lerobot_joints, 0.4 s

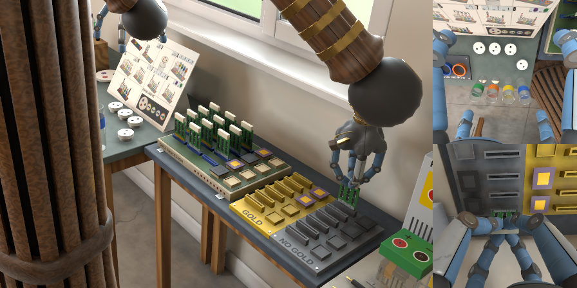R joints 81 50 -109 89 48 -75 -5, 553 -466 85, 0 -1 -100, 91 42 0, 9, tips 0 -16 176, 12 -4 175, -2 13 176, -13 2 176. L joints -47 43 84 111 -44 -107 67, 597 346 297, 3 2 -100, 49 -87 0, 195, tips 0 110 179, 110 0 179, 0 -110 179, -110 0 179. Torso joints 593. Base. Camera -545 -709 791, 74 45 -50, 55 -84 5
{"right_j1.pos": 81.2, "right_j2.pos": 50.1, "right_j3.pos": -108.6, "right_j4.pos": 88.6, "right_j5.pos": 48.2, "right_j6.pos": -75.0, "right_j7.pos": -4.8, "right_grip.pos": 5, "right_thumb_x.pos": 0.0, "right_thumb_y.pos": -15.6, "right_thumb_z.pos": 175.7, "right_index_x.pos": 12.1, "right_index_y.pos": -4.3, "right_index_z.pos": 175.2, "right_middle_x.pos": -2.2, "right_middle_y.pos": 12.8, "right_middle_z.pos": 176.3, "right_ring_x.pos": -13.1, "right_ring_y.pos": 2.3, "right_ring_z.pos": 176.2, "left_j1.pos": -47.3, "left_j2.pos": 42.5, "left_j3.pos": 83.8, "left_j4.pos": 110.5, "left_j5.pos": -44.2, "left_j6.pos": -107.2, "left_j7.pos": 66.9, "left_grip.pos": 100, "left_thumb_x.pos": 0.0, "left_thumb_y.pos": 109.8, "left_thumb_z.pos": 178.8, "left_index_x.pos": 109.8, "left_index_y.pos": 0.0, "left_index_z.pos": 178.8, "left_middle_x.pos": 0.0, "left_middle_y.pos": -109.8, "left_middle_z.pos": 178.8, "left_ring_x.pos": -109.8, "left_ring_y.pos": 0.1, "left_ring_z.pos": 178.8, "t1.pos": 592.8, "forward.pos": 0.0, "left.pos": 0.0, "turn_left.pos": 0.0}

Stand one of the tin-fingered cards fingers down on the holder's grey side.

{"right_j1.pos": 81.1, "right_j2.pos": 49.5, "right_j3.pos": -108.8, "right_j4.pos": 87.5, "right_j5.pos": 47.8, "right_j6.pos": -74.1, "right_j7.pos": -5.3, "right_grip.pos": 0, "right_thumb_x.pos": -3.0, "right_thumb_y.pos": 15.4, "right_thumb_z.pos": 151.6, "right_index_x.pos": -27.9, "right_index_y.pos": 17.8, "right_index_z.pos": 138.2, "right_middle_x.pos": 3.8, "right_middle_y.pos": -33.1, "right_middle_z.pos": 132.3, "right_ring_x.pos": 31.9, "right_ring_y.pos": -17.1, "right_ring_z.pos": 132.2, "left_j1.pos": -47.4, "left_j2.pos": 42.5, "left_j3.pos": 83.8, "left_j4.pos": 110.5, "left_j5.pos": -44.2, "left_j6.pos": -107.2, "left_j7.pos": 66.9, "left_grip.pos": 100, "left_thumb_x.pos": 0.0, "left_thumb_y.pos": 109.8, "left_thumb_z.pos": 178.8, "left_index_x.pos": 109.8, "left_index_y.pos": 0.0, "left_index_z.pos": 178.8, "left_middle_x.pos": 0.0, "left_middle_y.pos": -109.8, "left_middle_z.pos": 178.8, "left_ring_x.pos": -109.8, "left_ring_y.pos": 0.1, "left_ring_z.pos": 178.8, "t1.pos": 592.8, "forward.pos": 0.0, "left.pos": 0.0, "turn_left.pos": 0.0}
